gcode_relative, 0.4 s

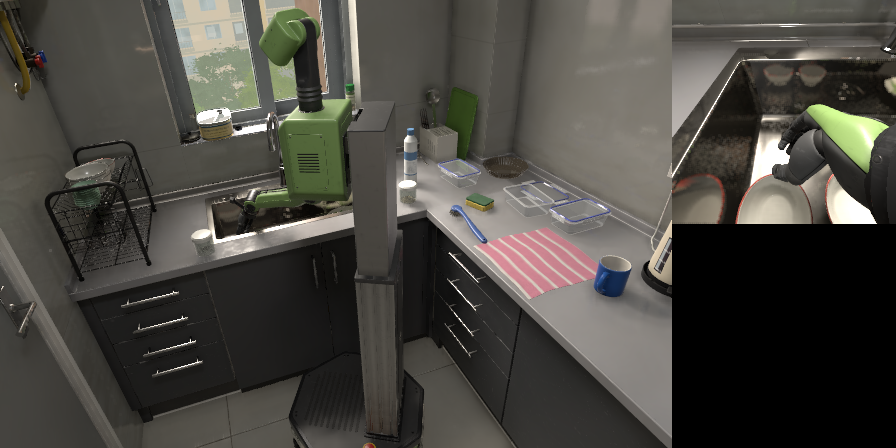R 560 -394 755, 44 28 -85, 23 -95 -19, 23, tips 15 28 124, 21 66 125, 4 66 125, -12 66 122. Base. Camera -278 1068 1710, 23 -83 -51, -97 -21 -8

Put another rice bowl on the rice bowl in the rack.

G91 G1 X-1.9 Y3.7 Z-18.6 A0.6 B0.2 C0.4 S22.8
